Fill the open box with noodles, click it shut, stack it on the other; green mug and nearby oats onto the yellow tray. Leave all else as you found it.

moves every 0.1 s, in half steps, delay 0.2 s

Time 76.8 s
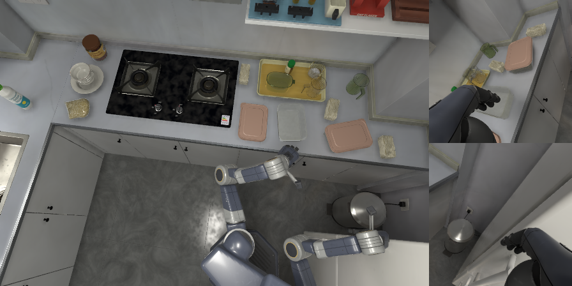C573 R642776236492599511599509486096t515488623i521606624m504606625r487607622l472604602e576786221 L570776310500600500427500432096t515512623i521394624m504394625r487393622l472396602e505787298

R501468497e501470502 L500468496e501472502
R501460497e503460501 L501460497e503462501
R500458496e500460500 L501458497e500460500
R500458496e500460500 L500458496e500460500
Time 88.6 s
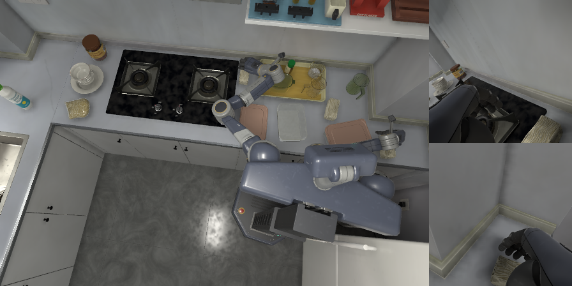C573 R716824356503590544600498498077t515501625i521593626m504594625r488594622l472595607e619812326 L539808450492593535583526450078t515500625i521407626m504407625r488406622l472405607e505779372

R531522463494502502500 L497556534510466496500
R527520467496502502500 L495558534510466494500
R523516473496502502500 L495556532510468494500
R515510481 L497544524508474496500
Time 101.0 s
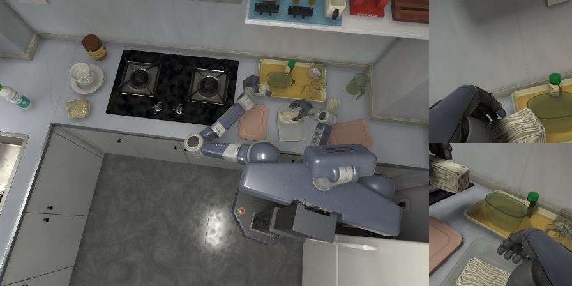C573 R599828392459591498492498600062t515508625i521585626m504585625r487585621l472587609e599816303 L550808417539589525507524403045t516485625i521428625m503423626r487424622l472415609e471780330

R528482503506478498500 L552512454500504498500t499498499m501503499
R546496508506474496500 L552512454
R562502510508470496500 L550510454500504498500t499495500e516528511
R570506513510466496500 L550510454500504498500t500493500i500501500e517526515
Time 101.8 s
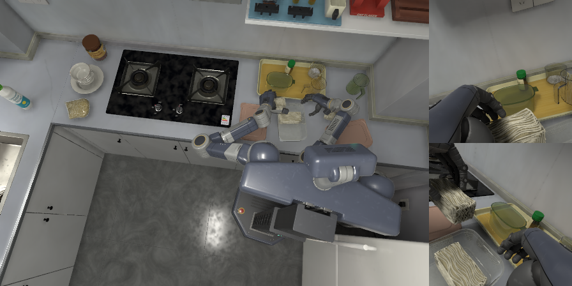C573 R620825396466594493451489586062t515508625i521585626m504585625r487585621l472587609e612811323 L572813398542588523503524403045t516485625i521428625m504423626r487424621l472415609e479794335

R572508513510468496500 L552512454500502498500t499498500e533534523
R574508511510468496500 L550512454500502498500m500503499
R572508511510466496500 L550512452500504498500
R572506511510466496500 L550510454500504498500t500494500
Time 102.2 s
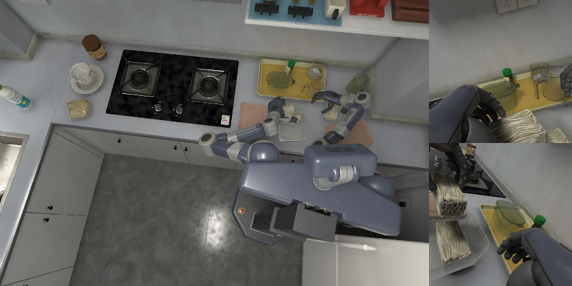C573 R636828400471595492430485570062t515508625i521585626m504585625r487585621l472587609e626806333 L583816388544587522501524403046t515487625i521427625m504424625r488424621l472415609e486802339

R572508513510466494500 L546510458500504498500t500493499i500501500
R572508513510468494500 L539510461e537524517
R568508510510468496500 L533508467500502498500m500504499e533520515
R556506506508474496500 L525506477t500496500e526516509
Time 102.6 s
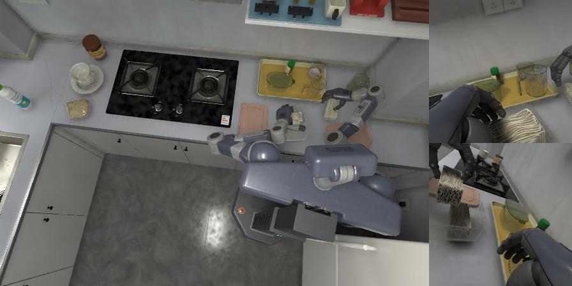C573 R652830403476597492414483548062t515508625i521585626m504585625r487585621l472587609e643799340 L593819379546586521499524403045t515485624i521428625m504423625r488423621l472415609e496809343

R540502503506482496500 L515504485t500497500i500499500e518510507
R518500501 L506500490m501503500
R504498498500498500500
Lm500503500
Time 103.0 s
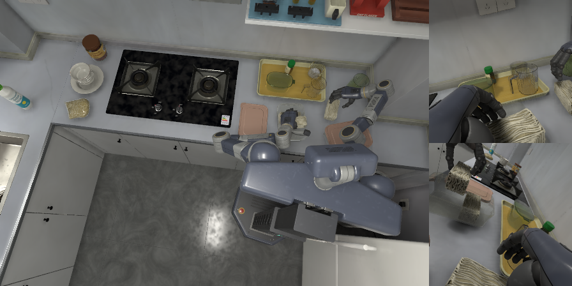C573 R662831404479598493408483534062t515508625i521585626m504585625r487585621l472587609e654793342 L597820376547586521499524403046t516486625i521427625m504423625r488424621l472415609e500812344

R498498498 Lt500495500m500504499
hold
hold
R498500498
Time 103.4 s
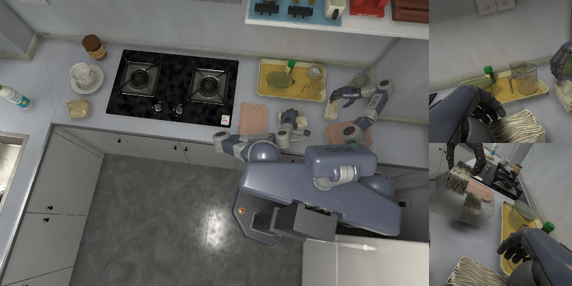C573 R662831404479597492408483534062t515508625i521585626m504585625r487585621l472587609e654792342 L597820376547586521499524403046t516486625i521427625m504423625r488424621l472415609e500812344

L498500498
Lt499497499m500503499
R498498496
hold
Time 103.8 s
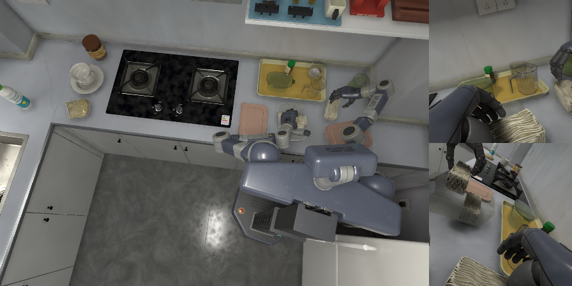C573 R661831404479597492408483534062t515508625i521585626m504585625r487585621l472587609e654792342 L597820376547586521499524403046t515486625i521427625m504423625r488424621l472415609e499812344

Lt500494500i500501500
R500502498t500496500i500504500m500504500r500505500l501502500 L500510496502500500500t500492500m500504500
R500506496 L500528492506500498500i500502500
R500510496 L502540490510500498500t500494499i500501500
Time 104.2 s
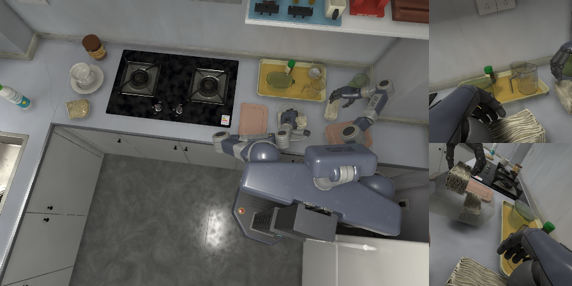C573 R661831404479597492408483534063t515508625i521586626m504586625r487587621l472588609e654793342 L597821376547586521499524403045t515486625i521428625m504423625r488424621l472415609e499811344

R500514496 L502546488510502498500t500496500i500499500m501504499
R500516494l500501500 L500546488508502498500t500498500r499500500
R500518494 L500542492508500498500
R500516496l499502500 L500538496508500500500i500499500m500503499
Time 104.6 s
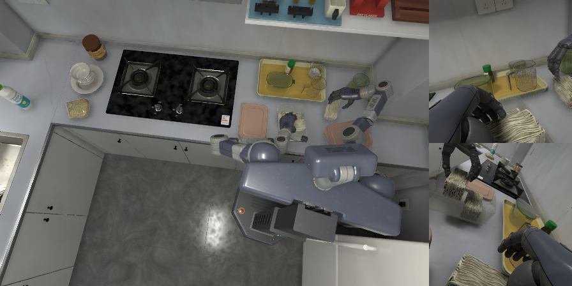C573 R661835404479597492408483534069t515505625i521589626m504589625r487590621l473591609e654794341 L598832374548583527499532405046t516486625i521427625m504423626r488423622l472415609e495810340

R500514496 L500536500508500500500
R500514496 L500528506506500500500
R498514498 L500516512t500495499i500501500
R498512498 L499508516502500500500t500494499m500504499r500501500
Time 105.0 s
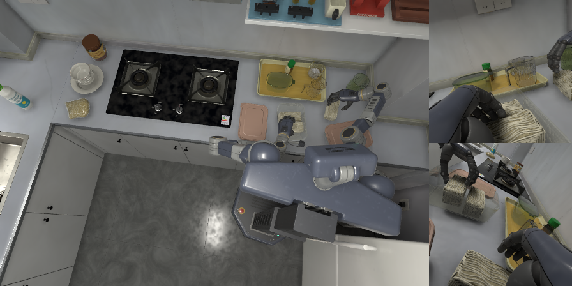C573 R661838404479597492408483534069t515504625i521589626m504589625r487590621l473590609e654795341 L598838375548582531499537407046t516486625i521427625m504423625r487423622l472415609e494810339

R498512496 L499502518
R498514496 L501500518
R498514498 L507500518t499496500
R500510498 L514500513
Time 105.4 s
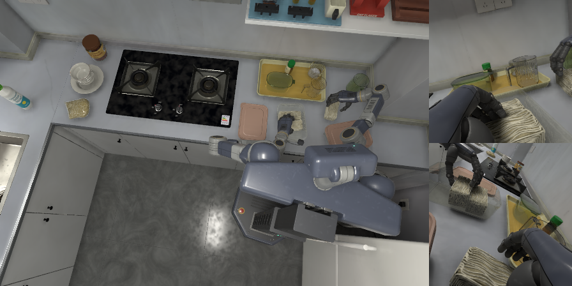C573 R661841403479597492408483534069t515504625i521589626m504589625r487590621l473590609e655796340 L598840379548581532499537407045t516486624i521428625m504423625r487424622l472415609e494810339

R500508498 L522500505t499497500i500499500m501503500
R498506496 L520500501
Lt501496500
R500498498 L502500498m500504499
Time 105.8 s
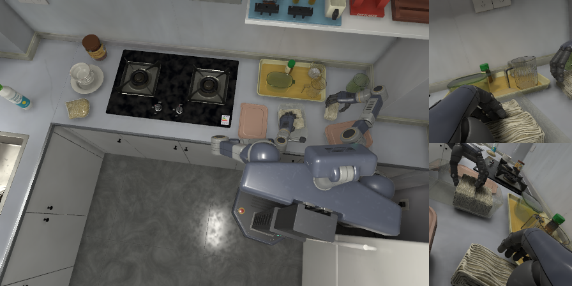C573 R661844403479597492408483534069t515504625i521589626m504589625r487590621l473590609e655796340 L601840381548581532499537407046t515486625i521427625m504423626r487424622l472415609e498813340

hold
hold
Lt501495500i500501500
Rt500504500i500497500m500496500r500495500l500497500 Lt500496500m500503499
Rt500511500i500489500m500488500r500487500l500489500 Lt500499500i500501500m500501500
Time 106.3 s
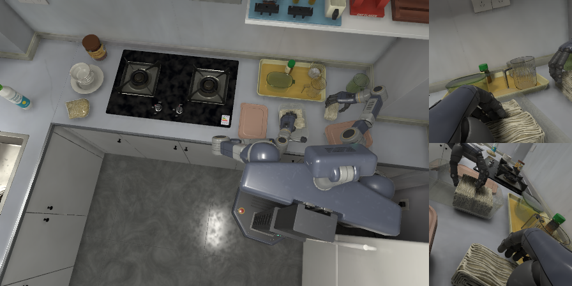C573 R661844403479597492408483534069t515504625i521589626m504589625r487590621l473590609e655796340 L602840381548581532499537407046t515486625i521427625m504423626r487424622l472415609e498813340

Rt500511500i500489500m500488500 Lt500501500i500498500m500499500r500499500l500499500
Rt500501500i499500500m501500500r500495500l500497499 Lt500502500i500497500m500498500r500498500
Rt500506500i500501500m500501500l500501499 Lt500504500i500495500m500497500r500496500l501499500
Rt500511499i500498499m500500499 Lt500505500i500495500m500496500r500495500l501498500
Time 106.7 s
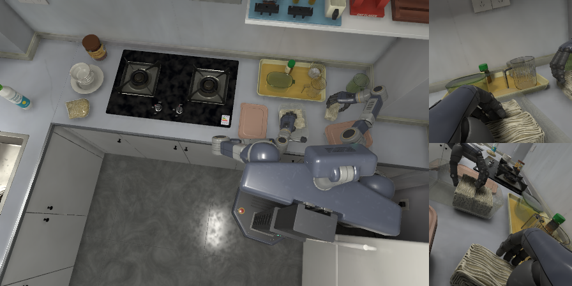C573 R661844404479597492408483534054t515511625i521581626m504580625r487579621l473580609e655796340 L602840381548581532499537407048t515487625i521426625m504422626r487423622l472414609e498813340

Rt500511499i500495500r500499500 Li500491500m500493500r500492500l500497500
Rt500511498i500493499m500495499l500498500 Li500492500r500494500l500499500
Rt500511499m500494500l500496500 Lm500497500
Ri500493499r501498500
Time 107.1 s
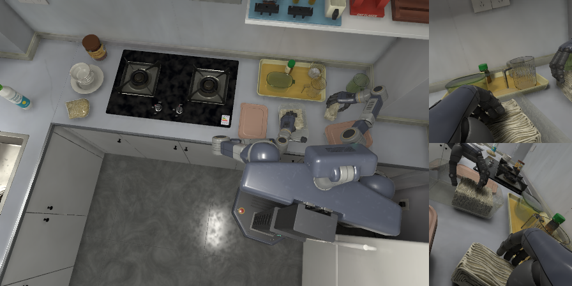C573 R661844404479597492408483534050t516515624i521580625m504580625r487580621l473579609e655796340 L602840381548581532499537407062t515492625i521416625m504415626r487414622l473412609e498813340

R498496496r501498500 L500494498
R498478496r500498500 L500476498
R500456498t500511498i500493499m500495499r500498500l500498500 L500454498e506496510
R500440498502506500500 L498440498496494496500e514504507
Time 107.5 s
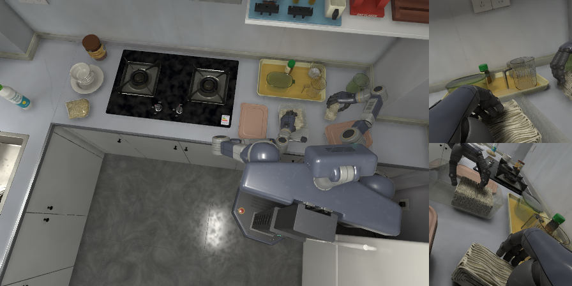C573 R661842403479597492408483534047t516516625i521579625m504578625r488579621l473576609e654796340 L602838381548581532499537407062t515492625i521415625m504415626r487414622l473412609e498813340

R498436496500512500500 L498438500492486492500e524518499
R488444494500514500500 L490450504492484490500e522522491
R476456491500518500500t500510499i499495500r500498500e456508502 L480466509490482488500e511516484
R453466484500524500500t500509499m500497500 L463482525489478486500
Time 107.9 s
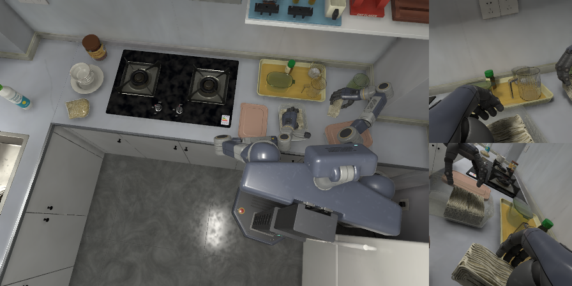C573 R660829403479598495410483541045t516517624i521578625m504577625r488578621l473575609e650796341 L601825382550580532508533406062t515492625i521415625m504415626r487414622l473412609e502815340

R431470477500528500500t500508499i500496500 L447492536487476485500
R415470473498532500500t500507499r500498500 L436494542487474483500
R407466471498534500500t500506500i500497500 L432494544485472481500
R407466465500536500500t500505500m500498500 L434496544485470481500
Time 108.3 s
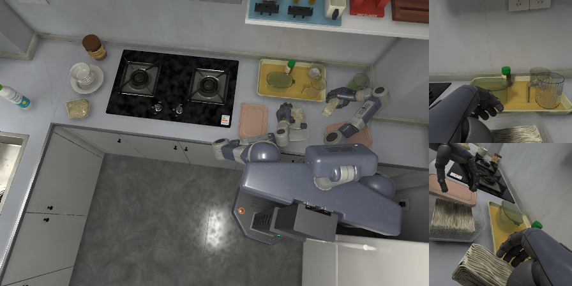C573 R646822399478598499421483559045t516517624i521578625m504577625r487577621l473575609e632803336 L590823389553578534528521406062t515492625i521415625m504415626r487414622l473412609e498816334

R413466461500536502500i500498500 L434496544485470483500e489502478
R418466453500536502500t500505499m500499500e422526439 L436494544485470483500e493500484
R422466447500536500500t500504499i500499500r500499500e428524431 L436494544485470481500e499502486
R424466437500536500500t500503500e439526424 L436496544485472481500e500504490
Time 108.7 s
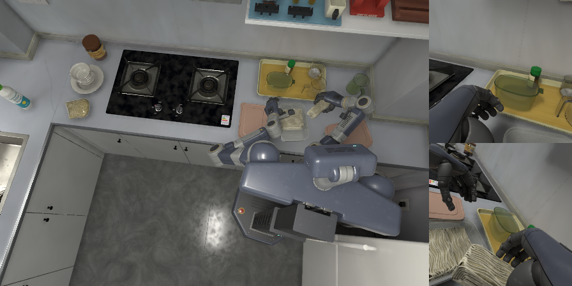C573 R624814390478597506443483580046t516516624i521578625m504577626r487577622l473575609e613811324 L574821401556574537553502415062t515492625i521415625m504415626r487414622l473412609e495816328

R428468431500536502500t500504500e451526420 L434494544485472483500e502504498
R434472432500534502500t500506500i500498500 L436494544485472483500e504500506
R442480436498534500500t500507499 L438494544485470483500e502496512
R452498446498534500500 L436494544485470481500e499492518
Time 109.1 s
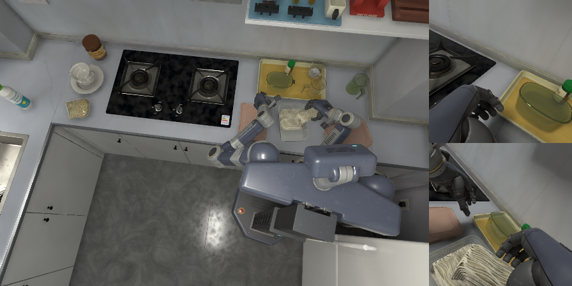C573 R610809378480597511464482592047t516515625i521578625m504577626r487577622l473575609e602817305 L561821410558571540567486427062t515492625i521415625m504415626r487414622l473412609e495817327

R462518457500532502500t500506499 L436494544485472481500e495490520
R473540469500532502500 L436494544485472483500e495486524
R485552477498530500500 L440494542485472483500e495484526
R494550488500524500500e564534450 L453496534488476488500e495486524
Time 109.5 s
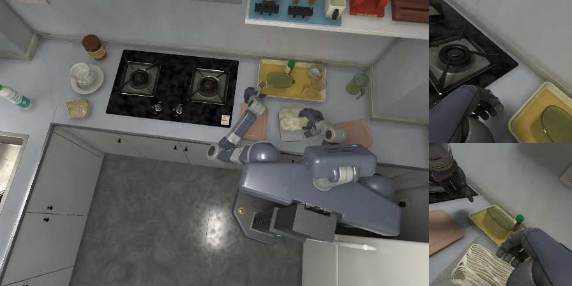C573 R601814368484597516491483598047t516516624i521578626m504577626r487577622l473575609e604825286 L545819422559568544579466449062t515492625i521415625m504415626r487414622l473412609e494814331

R498540494500516500500e563528474 L465496525492484492500
R500522496t499506499 L482496511496492496500
hold
L500498496500498500500
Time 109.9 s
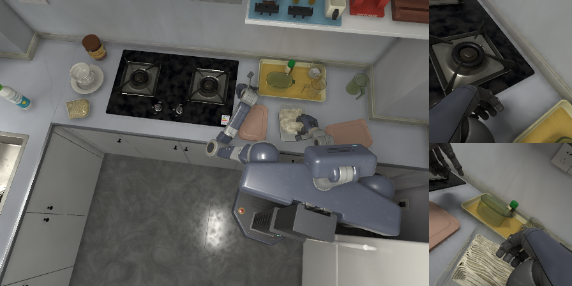C573 R601821367486598517501483599047t516516624i521578626m504577626r487577622l473575609e616830279 L539819427558567547581458459062t515492625i521415625m504415626r487414622l473412609e493812335

Rt500507499
Ri500497499
Rm501498499
Ri500497500
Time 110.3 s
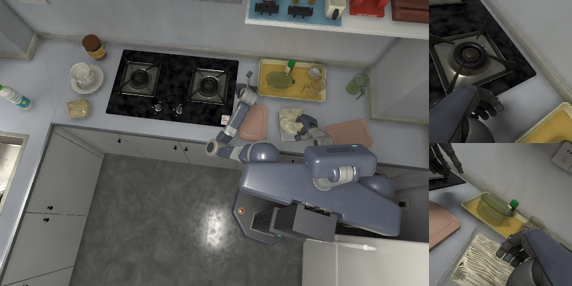C573 R601821367486598517501483599046t516516624i521578625m504577626r487577622l473575609e616830279 L538819427558567547581458460062t515492625i521415625m504415626r487414622l473412609e493812335

R502500498500502500500
Rt499508499i500496500 L502498496
Rm500497500r500498499
L502498498
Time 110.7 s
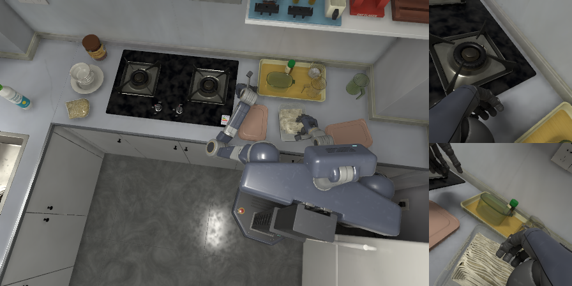C573 R601821367486598517502483599046t516516624i521578625m505577625r487577622l473575609e616830279 L539819426558567547581458460062t515492625i521415625m504415626r487414622l473412609e493812335

Ri500497500 L502498498
Rt500507500r500499500
R502508496t500506500i500498500m500499500
R500522494t500505500e544514492
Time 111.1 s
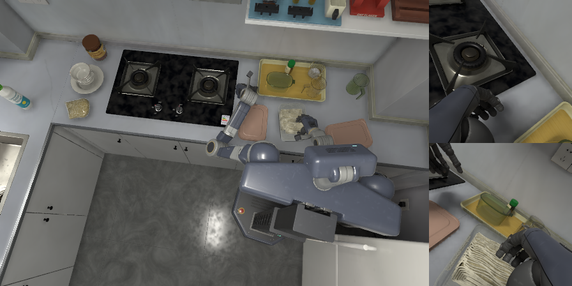C573 R601821367486598517502483599046t515516624i521577626m504577625r487577621l473575609e616830279 L539819427558567547581458460062t515492625i521415625m504415626r487414622l473412609e493812335

R500532492502500500500t500504500i500499500e566518488
R502534492504500500500r500499500e567514486
R500530494504498500500t500503500e561510486
R500528494504498500500
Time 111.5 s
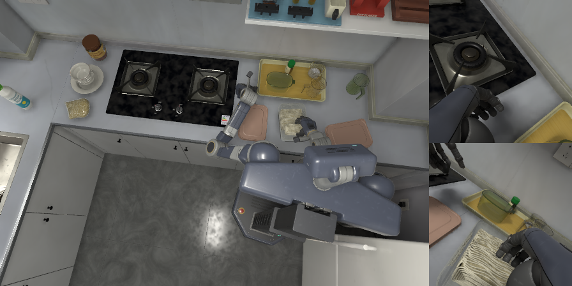C573 R601828366486597518502482598047t516515625i521578626m504577626r487577621l473575609e628834276 L539819427558567547581458460062t515492625i521415625m504415626r487414622l473412609e493812335

R500526494506500500500
R500524496506500500500t500504499
R500524498506500500500t500505499
R500524498506500500500t500506499
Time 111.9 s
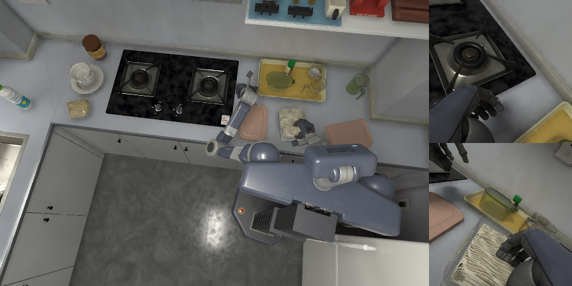C573 R601834366486597522501478598048t516515625i521578626m504577626r487577621l473575609e639834273 L539819427558567547581458460062t515492625i521415625m504415626r487414622l473412609e493812335

R502524498t500507499m500499499
R502524500504500500500i500497499m500498499
R502520498
R502514496t499504500
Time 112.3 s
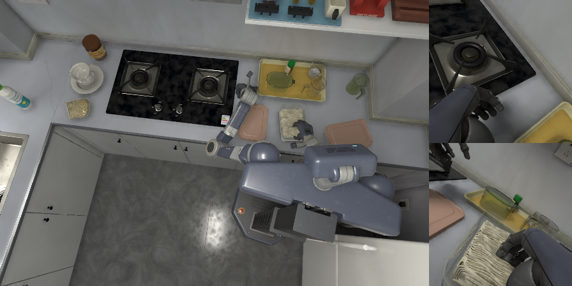C573 R600838367486596525501475597046t516517624i521579626m504578625r487577621l473575609e646834271 L539819427558567547581458460062t515492625i521415625m504415626r487414622l473412609e493812335

Rt499505500
hold
hold
Rt500503500i500499500m500499500r500499500
